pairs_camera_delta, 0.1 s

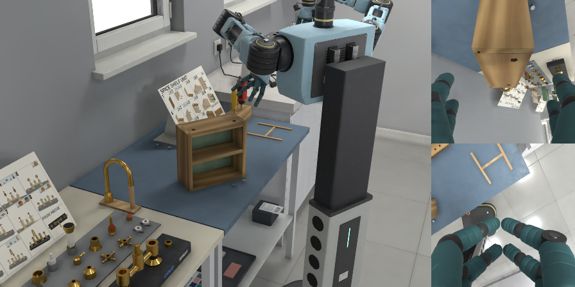R 397 -470 2246, 0 90 43, 85 -23 48, 1, tips 19 -11 130, 19 6 128, -19 7 128, -19 -9 129. L 118 -190 2049, -62 79 1, 48 38 -79, 112, tips 19 66 131, 19 -66 131, -19 -66 131, -19 65 132. Base. Camera 1869, 0 -90 -43

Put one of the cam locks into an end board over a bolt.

R: position x=+0 y=+0 z=+0 grip=-1 thumb thumb_x=+0 thumb_y=+9 thumb_z=-5 index index_x=+0 index_y=-12 index_z=-7 middle middle_x=+0 middle_y=-13 middle_z=-7 ring ring_x=+0 ring_y=+13 ring_z=-7 | L: position x=+0 y=+0 z=+0 grip=-1 thumb thumb_x=+0 thumb_y=-1 thumb_z=+0 index index_x=+0 index_y=+0 index_z=+0 middle middle_x=+0 middle_y=+0 middle_z=+0 ring ring_x=+0 ring_y=+0 ring_z=+0 | base forward=+0 left=+0 turn_left=+0.0
